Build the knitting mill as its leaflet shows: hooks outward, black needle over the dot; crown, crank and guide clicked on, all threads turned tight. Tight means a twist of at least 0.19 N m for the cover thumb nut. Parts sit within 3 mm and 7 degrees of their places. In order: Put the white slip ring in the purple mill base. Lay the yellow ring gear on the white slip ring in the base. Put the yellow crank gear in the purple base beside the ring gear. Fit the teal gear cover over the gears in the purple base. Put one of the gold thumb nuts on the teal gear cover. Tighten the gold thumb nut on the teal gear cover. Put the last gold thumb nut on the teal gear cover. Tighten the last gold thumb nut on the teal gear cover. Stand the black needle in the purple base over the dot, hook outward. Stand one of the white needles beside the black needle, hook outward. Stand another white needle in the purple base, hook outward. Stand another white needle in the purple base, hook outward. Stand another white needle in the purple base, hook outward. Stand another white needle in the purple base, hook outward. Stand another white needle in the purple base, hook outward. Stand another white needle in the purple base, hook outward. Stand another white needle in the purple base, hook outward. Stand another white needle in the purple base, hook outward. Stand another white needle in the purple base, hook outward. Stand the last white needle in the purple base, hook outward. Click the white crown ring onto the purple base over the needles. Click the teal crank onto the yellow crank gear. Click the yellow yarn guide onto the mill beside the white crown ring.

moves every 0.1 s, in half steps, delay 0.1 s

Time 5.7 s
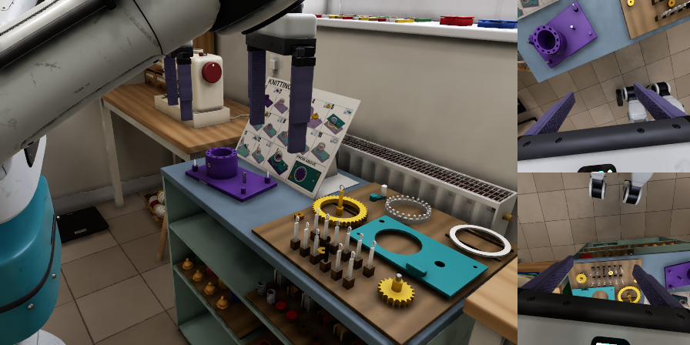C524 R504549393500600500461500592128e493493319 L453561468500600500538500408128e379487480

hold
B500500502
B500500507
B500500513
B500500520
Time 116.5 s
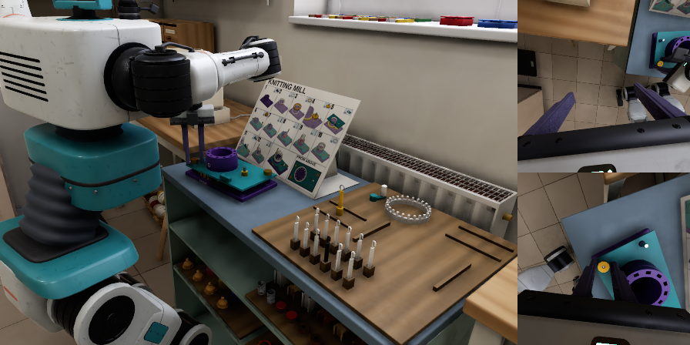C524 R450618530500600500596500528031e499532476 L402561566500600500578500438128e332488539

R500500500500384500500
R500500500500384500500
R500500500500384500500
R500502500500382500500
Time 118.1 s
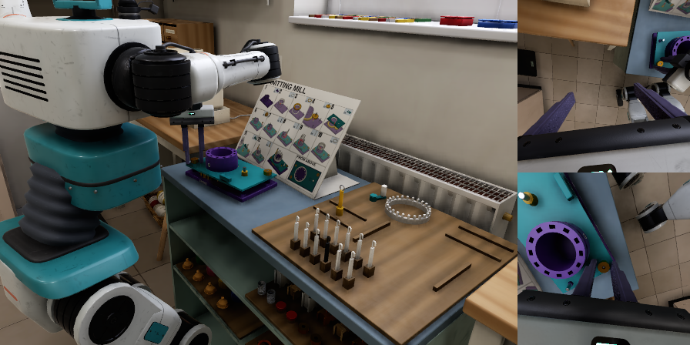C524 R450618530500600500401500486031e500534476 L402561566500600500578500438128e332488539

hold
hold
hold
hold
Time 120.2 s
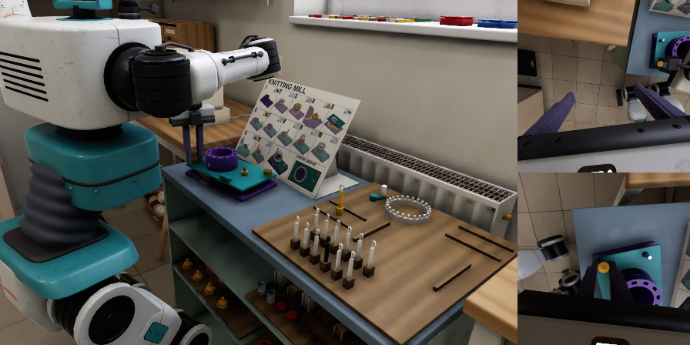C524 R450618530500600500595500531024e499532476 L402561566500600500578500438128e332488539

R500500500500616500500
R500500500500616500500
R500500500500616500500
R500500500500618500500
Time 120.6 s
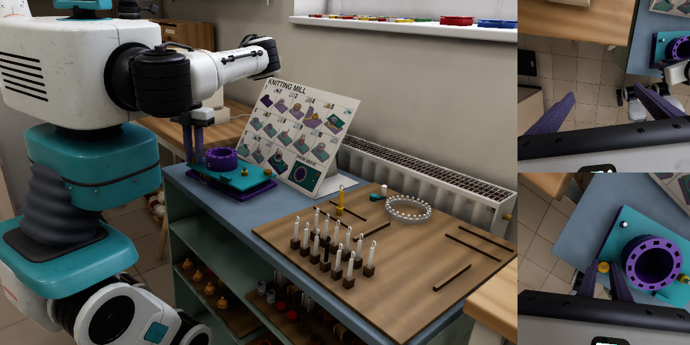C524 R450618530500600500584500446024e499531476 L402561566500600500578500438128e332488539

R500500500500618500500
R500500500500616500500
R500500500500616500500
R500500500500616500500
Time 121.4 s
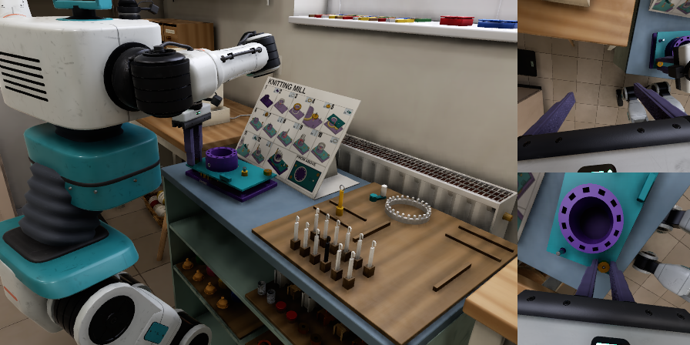C524 R450619530500600500449500414034e499530477 L402561566500600500578500438128e332488539

R500500500500492500500
R500500500500450500500
R500500500500406500500
R500500500500388500500
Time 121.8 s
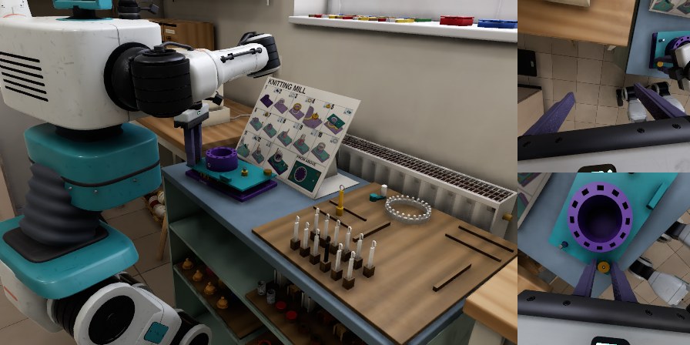C524 R450619530500600500473500404031e499530476 L402561566500600500578500438128e332488539

R500500500500384500500
R500500500500382500500
R500500500500382500500
R500500500500384500500
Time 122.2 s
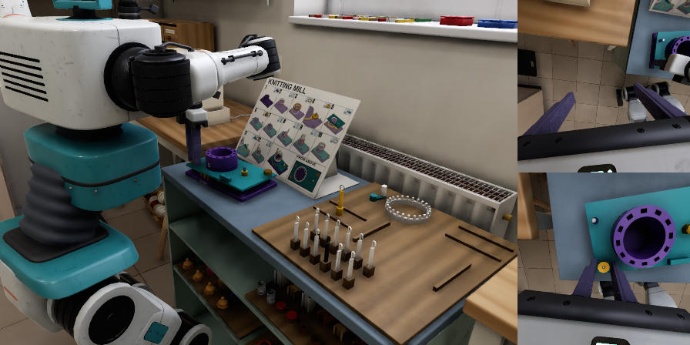C524 R450618530500600500558500419031e499531476 L402561566500600500578500438128e332488539

R500500500500384500500
R500500500500384500500
R500500500500384500500
R500500500500384500500
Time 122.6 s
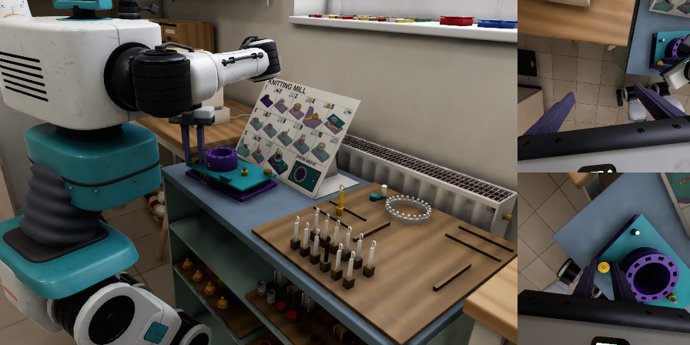C524 R450618530500600500600500495031e499533476 L402561566500600500578500438128e332488539

R500500500500382500500e502496500
R500500500500382500500
R500500500500384500500
R500500500500384500500
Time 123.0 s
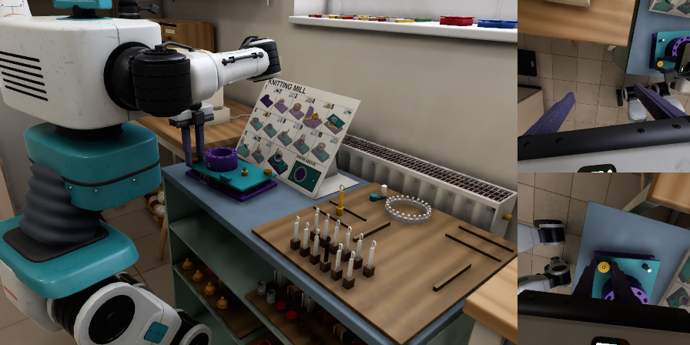C524 R450618530500600500566500575031e499532476 L402560566500600500578500438128e332488540

R500500500498384500500
R500500500498384500500
R500500500500384500500
R500500500500384500500
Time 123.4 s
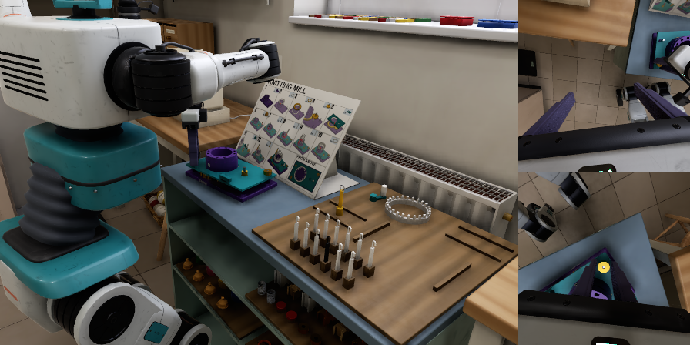C524 R450618530500600500483500599031e499533476 L402561566500600500578500438128e332488540

R500500500500382500500
R500500500500382500500
R500500500500384500500
R500500500500384498500
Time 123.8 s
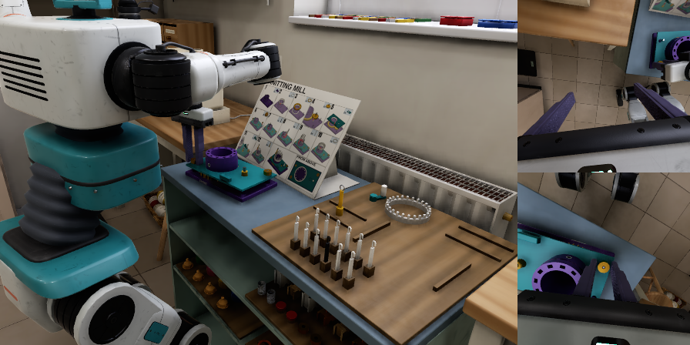C524 R450618530500600500412500548031e500534476 L402561566500600500578500438128e332488540

R502500500500392498500
R500500500498434500500
R500500500500478500500
hold
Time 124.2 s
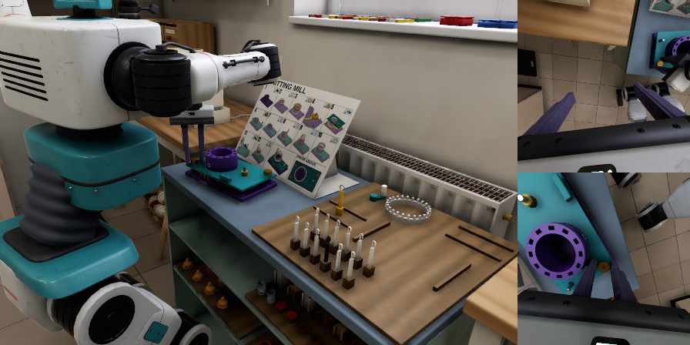C524 R450618530500600500401500487031e500535476 L402561566500600500578500438128e332488540

R502500500500500500500
hold
hold
R500500500500500500482
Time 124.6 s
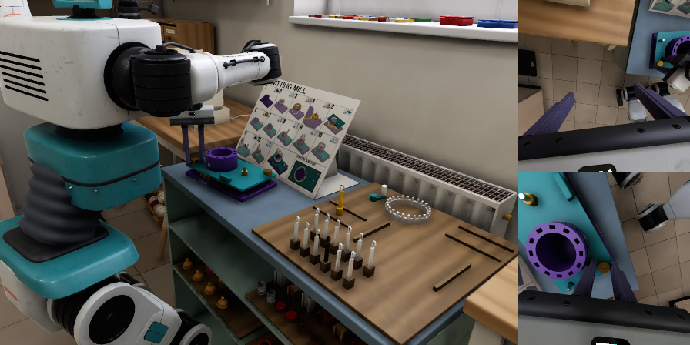C524 R450618530500600500401500486031e500535476 L402561566500600500578500438128e332488540

hold
hold
hold
R500500500500510500500
R500500500500550500500
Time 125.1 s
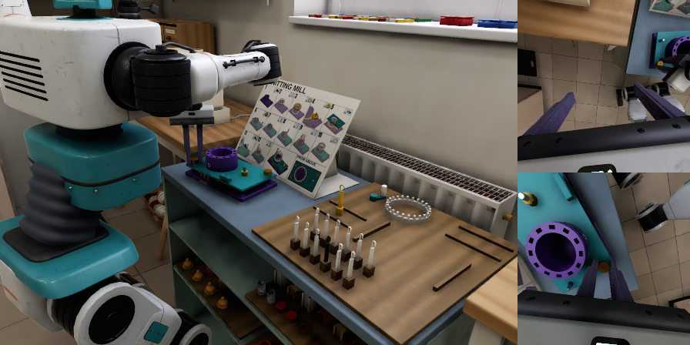C524 R450618530500600500401500486023e500535476 L402561566500600500578500438128e332488540

R500500500500594500500
R500500502500612500500
R500500502500616500500e496490503
R500500500500618500500
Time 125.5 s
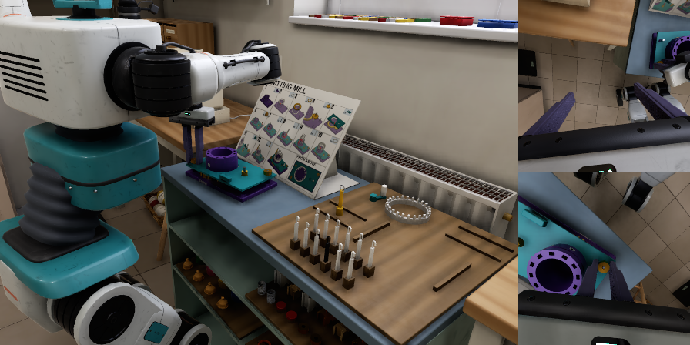C524 R450618530500600500410500545023e500535476 L402561566500600500578500438128e332488540

R502500500500618500500
R502500500500616500500
R502500500500616500500
R502500500500616500500
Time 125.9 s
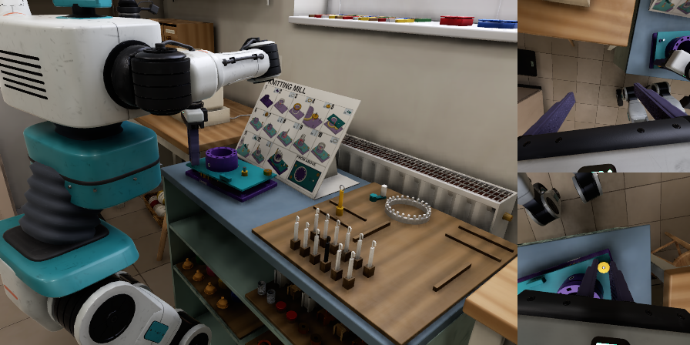C524 R450619530500600500479500598023e499533476 L402561566500600500578500438128e332487540

R502500500500616500500
R502500500500618500500
R502500500500618500500
R502500500500616500500
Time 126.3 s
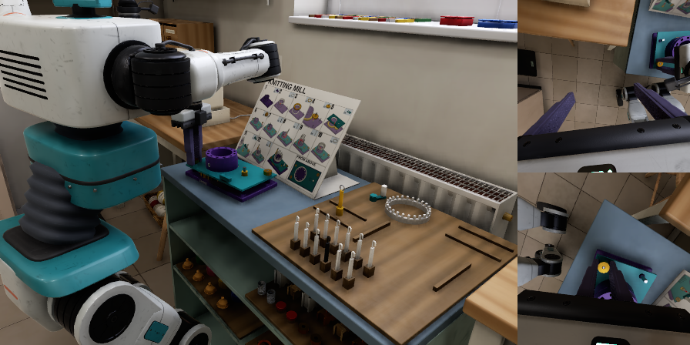C524 R450619530500600500563500577023e499533476 L402561566500600500578500438128e332487540

R502500498500616500500
R502500498500618500500
R500500498498618500500e497492505
R500500500498616500500
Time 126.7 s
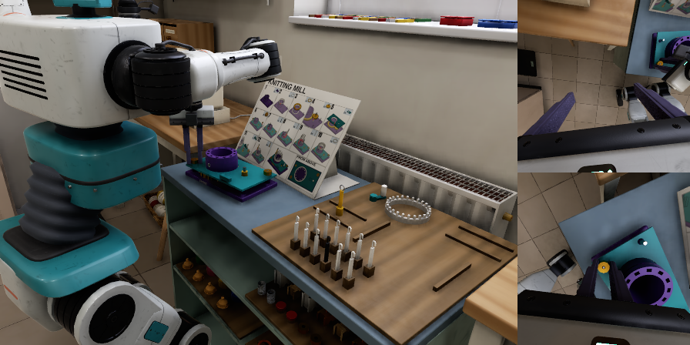C524 R450619530500600501600500498023e500533476 L402561566500600500578500438128e332487540

R500500500500616498500
R500500500500616498500
R500500500500616500500
R502500500500618500500
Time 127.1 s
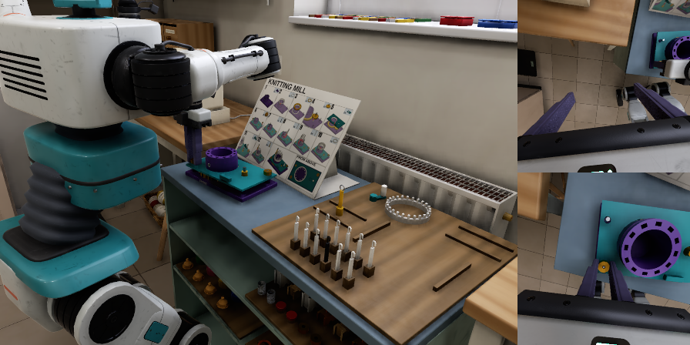C524 R450619530500600500561500421022e499531476 L402561566500600500578500438128e332487540

R502500500500618500500
R502500500500616500500
R502500500500608500510
R502500500500568500509
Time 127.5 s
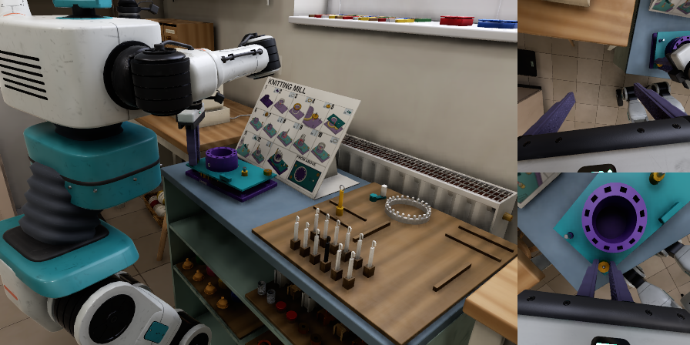C524 R450619530500600500477500403022e499531476 L402561566500600500578500438128e332487540

hold
hold
R498500500500492500500
R498500500500450500500
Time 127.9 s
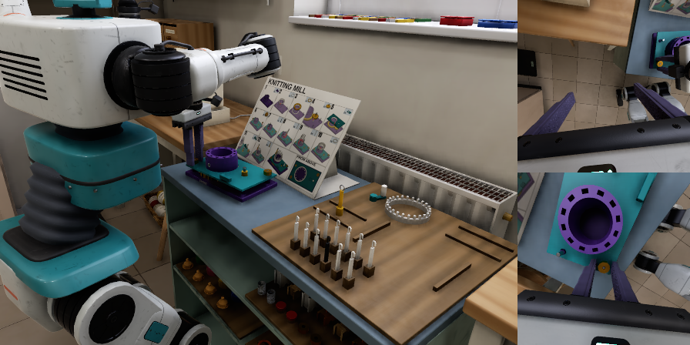C524 R450619530500600500449500414032e499530476 L402561566500600500578500438128e332487540

R500502500500406500500
R500502500500386500500
R500500500500384500500
R500498500500384500500
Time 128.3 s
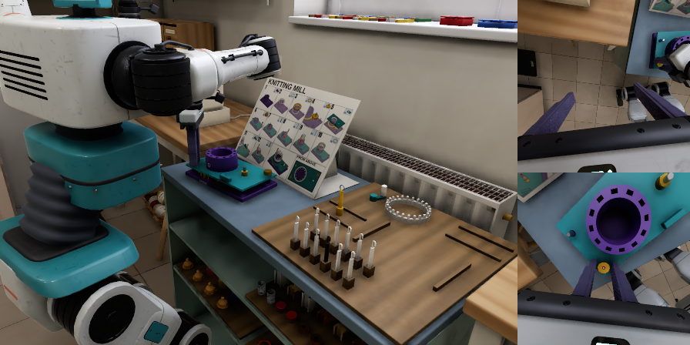C524 R450619530500600500506500400031e499531476 L402561566500600500578500438128e332487540

R500500500500382500500
R500500500500382500500
R500500500500384500500
R500500500500384500500
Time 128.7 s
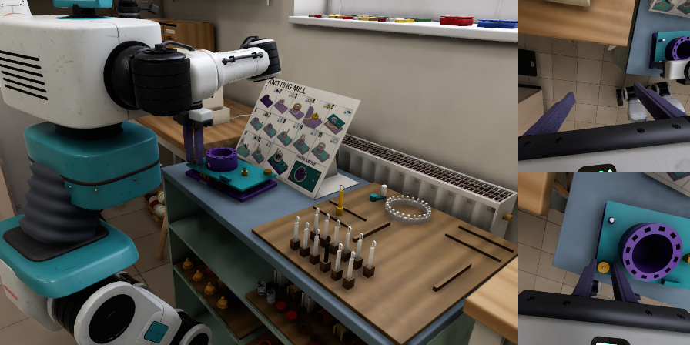C524 R450619530500600500582500443031e499532476 L402561566500600500578500438128e332487540

R500500500500384500500
R500500500500384500500
R500500500500384500500
R498500500500382500500
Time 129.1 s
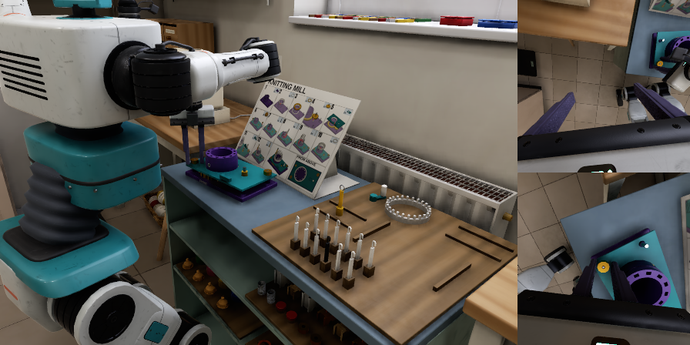C524 R450619530500600500596500528031e499533476 L402561566500600500578500438128e332487540

R498500500500382500500
R500500500500384500500
R502500500500384500500
R500500500500384500500
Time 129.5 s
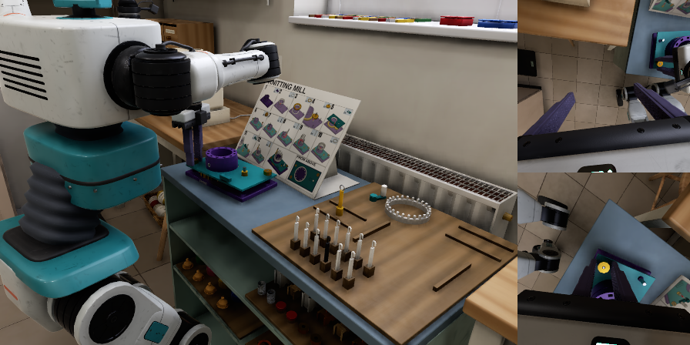C524 R450619530500600500538500593031e499534476 L402561566500600500578500438128e332487540

R500500500500384500500
R500500500500384500500
R502500500498384498500
R502500500500382498500
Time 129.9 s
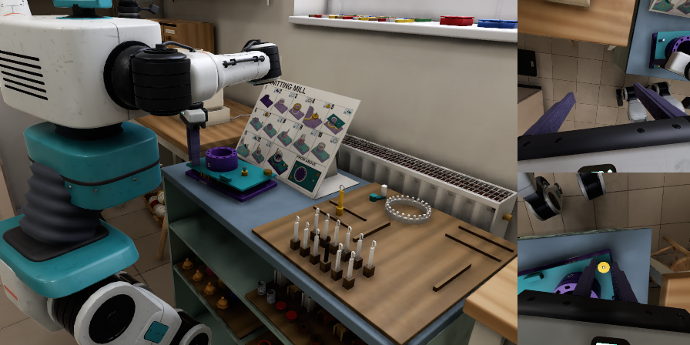C524 R450619530500600501452499587031e500534476 L402561566500600500578500438128e332487540

R500500500500382500500
R500500500500384500500
R500500500500392500500
R500500500500434500500
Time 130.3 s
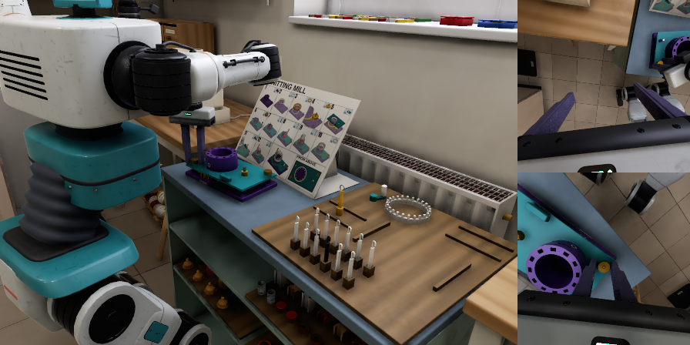C524 R450619530500600500401500516031e500535476 L402561566500600500578500438128e332487540

R500500500500478500500
hold
hold
R500500500500500498482
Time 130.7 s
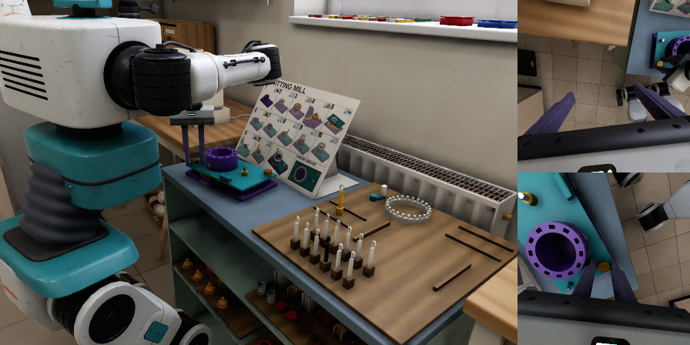C524 R450619530500600500401500487031e500535476 L402561566500600500578500438128e332487540

hold
hold
hold
hold
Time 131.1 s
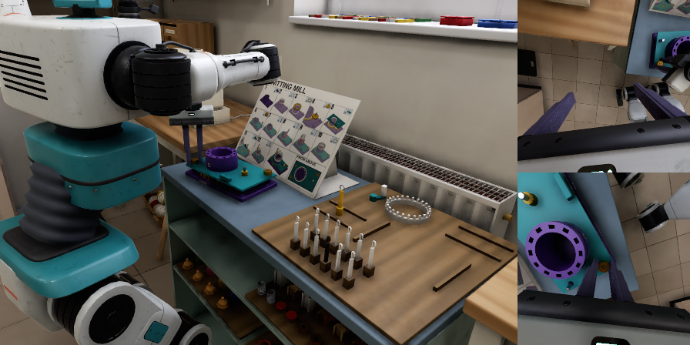C524 R450619530500600500401500486023e500535476 L402561566500600500578500438128e332487540

hold
R500500500500508500500
R500500500500550500500e500494500
R500500500500592502500
R500500500500610502500
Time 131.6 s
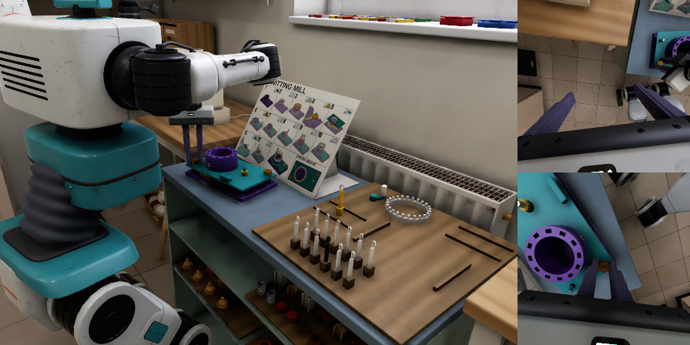C524 R450619530500600500400500503023e499534476 L402561566500600500578500438128e332488540

R500500500500614500500
R500500500500614500500
R500500500500614500500
R500500500500614500500
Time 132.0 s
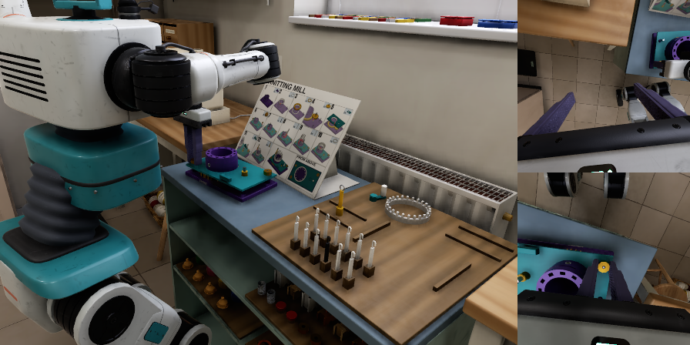C524 R450619530500600500437500578023e499534476 L402560566500600500578500438128e332488539

R500500500500614500500
R500500500500614500500
R500500500500614500500
R500500500502614500500e500492500
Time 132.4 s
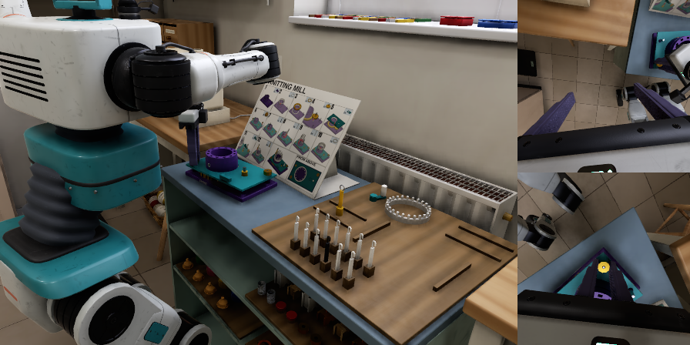C524 R450619530500600500519500598023e499534476 L402561566500600500578500438128e332488539

R500500500502614500500
R500500500500614500500
R500500500500614500500
R500500500500614500500
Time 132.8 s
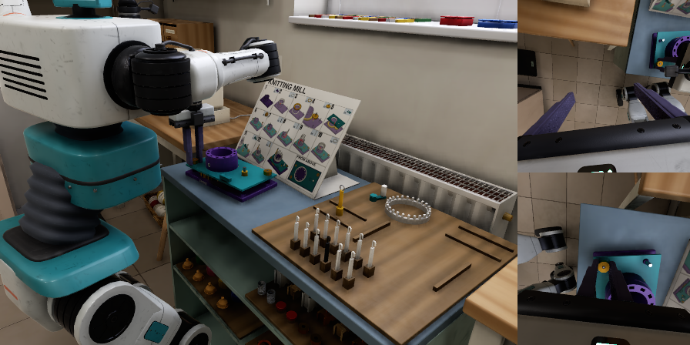C524 R450619530500600500588500548023e499533476 L402561566500600500578500438128e332487540

R500500500500610500500
R500500500500592500500
R500500500500574500500e500492502
R500500500500566500500
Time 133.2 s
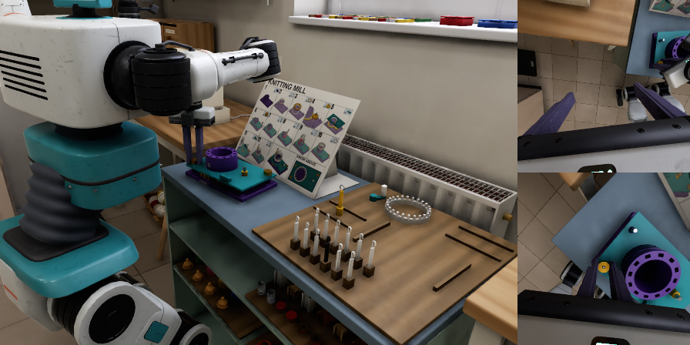C524 R450619530500600500595500470022e499533476 L402561566500600500578500438128e332487540

R500500500500564500500
R500500500500564500500
R500500500500564500500
R500500500500564500500
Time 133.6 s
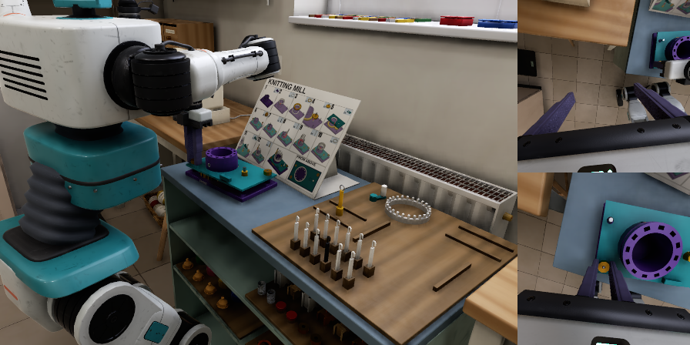C524 R450619530500600500570500428022e499532476 L402561566500600500578500438128e332487540

R500500500500560500500
R500500500500538500500
R500500500500482500500
hold
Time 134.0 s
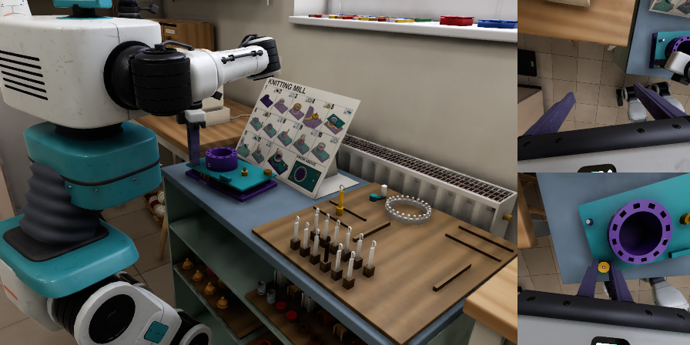C524 R450619530500600500538500407023e499531476 L402561566500600500578500438128e332487540

hold
hold
hold
R500500500500528500500
R500500500500554500500
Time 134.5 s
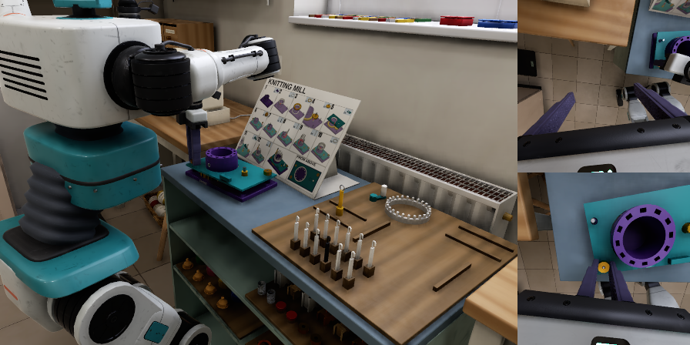C524 R450619530500600500547500412022e499532476 L402561566500600500578500438128e332487540

R500500500500542500500
R500500500500518500500
hold
hold
